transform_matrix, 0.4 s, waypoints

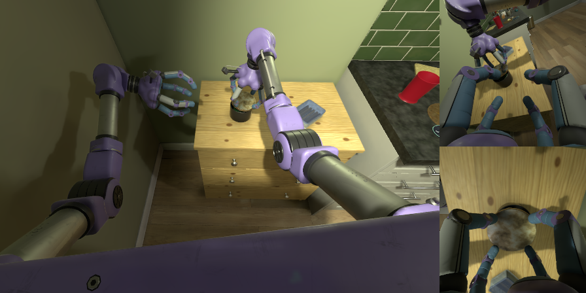R 763 -198 119, 11 9 -99, 63 -77 0, 94, tips 0 -57 177, 57 1 178, -3 57 178, -60 -1 178. L 673 47 221, -3 -92 -39, -94 -10 32, 76, tips 0 48 179, 48 0 179, 0 -48 179, -48 0 179. Camera 91 -8 737, 56 -6 -83, -11 -99 0
right matrix: 0.765 0.635 0.108 0.763 0.629 -0.773 0.086 -0.198 0.138 0.002 -0.990 0.119; gripper: 0.094; thumb: 0.000 -0.057 0.177; index: 0.057 0.001 0.178; middle: -0.003 0.057 0.178; ring: -0.060 -0.001 0.178
left matrix: 0.331 -0.943 -0.029 0.673 -0.377 -0.104 -0.920 0.047 0.865 0.316 -0.390 0.221; gripper: 0.076; thumb: 0.000 0.048 0.179; index: 0.048 0.000 0.179; middle: 0.000 -0.048 0.179; ring: -0.048 0.000 0.179

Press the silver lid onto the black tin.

right matrix: 0.764 0.636 0.112 0.763 0.630 -0.772 0.088 -0.197 0.142 0.003 -0.990 0.117; gripper: 0.080; thumb: 0.000 -0.028 0.167; index: 0.013 0.000 0.159; middle: 0.000 0.013 0.159; ring: -0.013 0.001 0.159
left index: 0.049 0.000 0.179; middle: 0.000 -0.049 0.179
